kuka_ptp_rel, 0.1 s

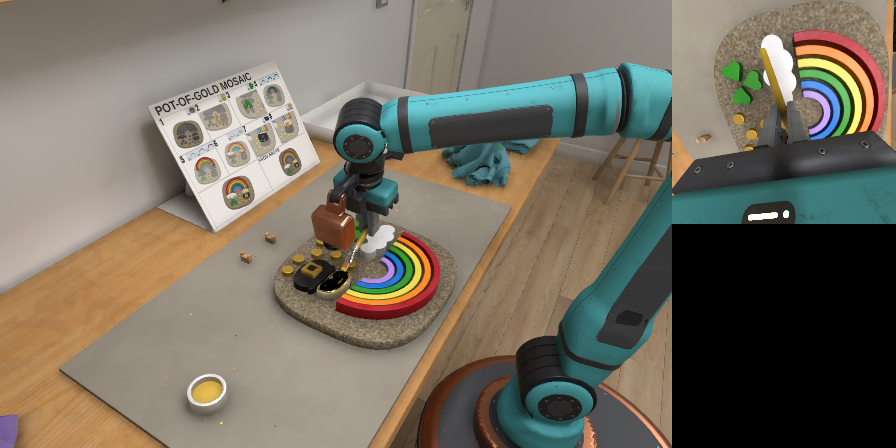R joints -38 -15 119 -12 82 -65, 415 218 106, 6 -21 -98, -96 -26 0, 10. Camera -124 783 645, 61 -55 -57, -65 -76 2

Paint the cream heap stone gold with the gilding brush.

PTP_REL {A1 0.06, A2 0.10, A3 -0.02, A4 -0.01, A5 -0.09, A6 -0.04}
GRIP(6.4)
